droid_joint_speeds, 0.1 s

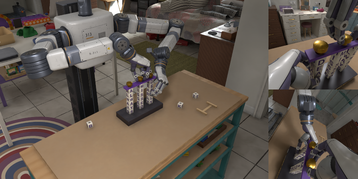R joints 99 35 -87 109 99 -58 1, 478 -2 1016, 0 0 -100, 29 96 0, 19, tips 15 29 124, 24 63 125, 6 63 125, -10 40 62, -21 39 56. L joints 75 58 -90 123 57 -34 79, 481 66 907, -13 -63 -77, -98 21 0, 19, tips 15 -30 125, 24 -65 125, 6 -63 125, -10 -42 56, -22 -42 51. Torso joints 634. Base. Camera 1189 -668 1564, -63 56 -53, 67 74 -1

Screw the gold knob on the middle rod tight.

[0.25, -0.09, -0.19, 0.47, -1.22, -0.36, 2.50, 0.95, 0.000, 0.000, 0.000, 0.000, 0.000, 0.000, 0.000, 0.000, 0.000, 0.000, -0.001, -0.013, 0.000, 0.000, 0.000, 0.01, 0.00, 0.00, 0.01, 0.00, -0.01, 0.01, 0.96, 0.000, 0.000, 0.000, 0.000, 0.000, 0.000, 0.000, 0.000, 0.000, 0.000, 0.000, 0.000, 0.000, 0.000, 0.000, -0.003, 0.000, 0.000, 0.00]
